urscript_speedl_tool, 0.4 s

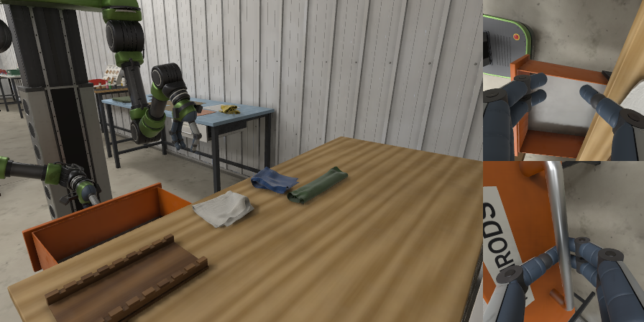R -483 535 897, 52 71 -48, -52 71 48, 0, tips 0 -7 142, 12 3 144, -12 3 144. L -185 293 965, 0 100 0, 80 0 -61, 41, tips 0 29 145, 12 -28 146, -12 -29 146. Base. Camera 1279, 0 34 94, 100 1 0

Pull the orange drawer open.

speedl(in_tool([-0.001, 0.006, -0.006, 0.00, 0.00, 0.00]), a=5) # right
rq_move(255) # right
set_thumb([0.000, 0.000, 0.000]) # right
set_index([0.000, 0.000, 0.000]) # right
set_middle([0.000, 0.000, 0.000]) # right
speedl(in_tool([0.000, 0.000, 0.000, 0.00, 0.00, 0.00]), a=5) # left
rq_move(173) # left
set_thumb([0.000, 0.000, 0.000]) # left
set_index([0.000, 0.000, 0.000]) # left
set_middle([0.000, 0.000, 0.000]) # left
set_base([0.000, 0.000, 0.000])
